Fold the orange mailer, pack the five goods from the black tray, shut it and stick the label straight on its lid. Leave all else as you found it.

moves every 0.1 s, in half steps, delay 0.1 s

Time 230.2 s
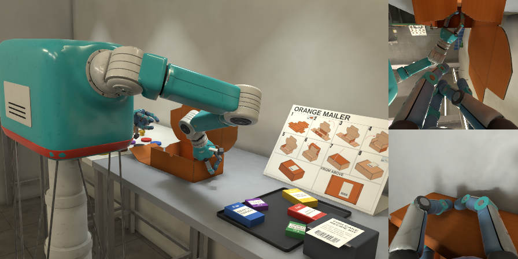C512 R521607560538587531408538504012t500490619i511500619m500515618r486500621e536534485 L459574610574509433543570557000t500482615i515500628m500479629r485500628e351562623

Lt500516508i506500467m500502467r494500469
Lm500505473
Lt500507502m500500485r495500489
Lt500504501m500498495r497500496
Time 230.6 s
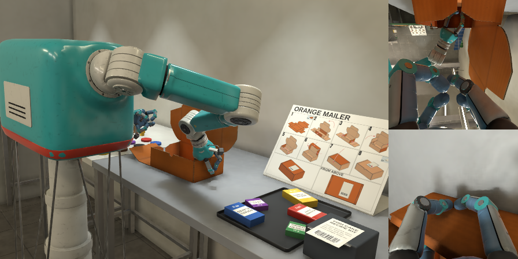C512 R521607560538587531408538504012t500490619i511500619m500515618r486500621e536534485 L459574610574509433543570557001t500497623i517500593m500483595r483500594e351562623

Li502500499m500498497r498500498
Le501508494
Le504526480
Le509540469
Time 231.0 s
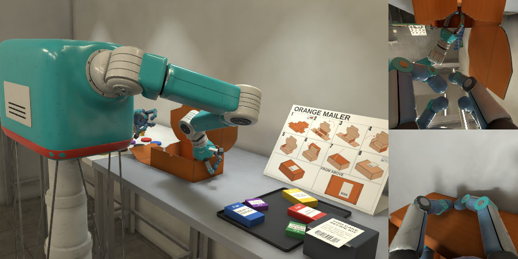C512 R521607560538587531408538504012t500490619i511500619m500515618r486500621e536534485 L459574610574509433543570557006t500500623i519500591m500481591r481500591e352562623

Le513544461
Le518544459
L502498500e520542460
L502500500498498502500e518540459
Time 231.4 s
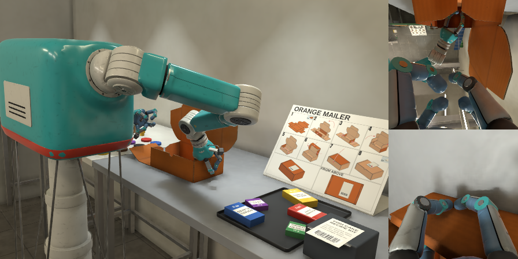C512 R521607560538587531408538504012t500490619i511500619m500515618r486500621e536534485 L459574610574509433543570557006t500500623i520500591m500481591r481500591e354571615

L494504499493486507500e491532463
L484512497489476513500
L480512494487470515500
L482512494485468515500
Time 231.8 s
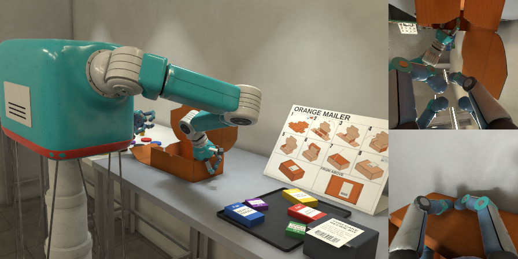C512 R521607560538587531408538504012t500490619i511500619m500515618r486500621e536534485 L457576610581510442531576557006t500500623i520500591m500481591r481500591e352578607

L483512492485468515500
L482514494485470515500
L482514494485470515500
L482514494487470515500
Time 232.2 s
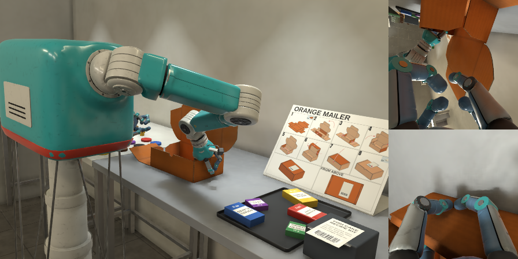C512 R521607560538587531408538504012t500490619i511500619m500515618r486500621e536534485 L453579609591514461509585553006t500500623i520500591m500481591r481500591e340579602

L482512494487470515500
L482512494485470515500
L483512492485470515500
L485512493485470515500
